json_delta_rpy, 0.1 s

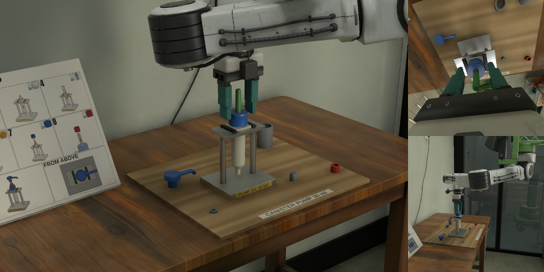R 744 46 184, 0 0 -100, -1 -100 0, 54. Base. Camera -344 849 663, 78 -51 -37, -55 -83 -1

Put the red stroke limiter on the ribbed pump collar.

{"arm": {"position": {"x": 0.0, "y": -0.7, "z": 21.4}}}
